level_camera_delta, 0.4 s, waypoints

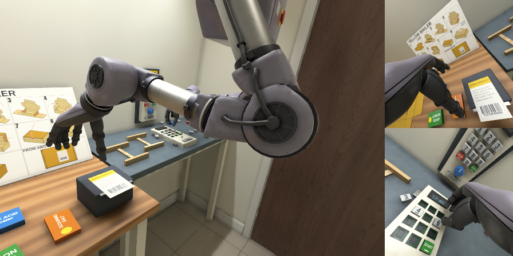R -71 373 1124, 0 100 1, -80 0 61, 22, tips 15 29 125, 22 67 125, 5 66 125, -11 40 66, -27 37 59. L -238 254 471, 0 100 0, 90 0 -44, 96, tips 15 12 123, 26 -105 124, 5 -106 125, -16 -106 122, -40 -102 103. Base. Camera 443, 4 32 94, 99 -13 0

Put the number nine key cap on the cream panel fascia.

R500492500500500500502t500498500i500500500m500500500r500500499l500500500 L500500500500500500500
